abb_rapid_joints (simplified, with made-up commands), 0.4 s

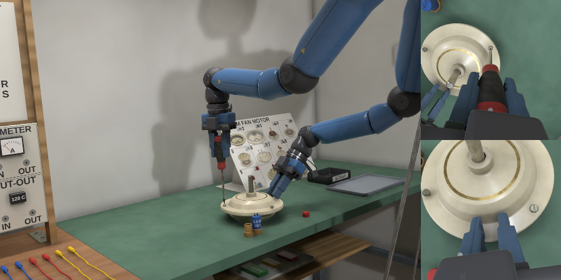R joints 4 2 74 43 -62 -80, 507 -111 64, 34 58 -74, 86 -51 0, 20. L joints -20 38 59 0 -96 109, 616 22 213, 0 0 -100, 100 -2 0, 30. Torso joints 838. Base. Camera -80 1169 438, 53 -84 -14, -85 -53 -6
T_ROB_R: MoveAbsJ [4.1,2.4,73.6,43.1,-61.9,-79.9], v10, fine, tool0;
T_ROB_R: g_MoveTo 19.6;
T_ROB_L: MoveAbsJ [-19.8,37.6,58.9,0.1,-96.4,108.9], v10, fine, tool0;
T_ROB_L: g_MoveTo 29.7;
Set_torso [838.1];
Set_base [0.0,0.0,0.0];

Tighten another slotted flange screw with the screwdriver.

T_ROB_R: MoveAbsJ [3.9,2.6,72.9,43.1,-61.4,-80.1], v10, fine, tool0;
T_ROB_L: MoveAbsJ [-19.8,37.4,59.1,0.1,-96.4,126.2], v10, fine, tool0;
T_ROB_L: g_MoveTo 0.3;
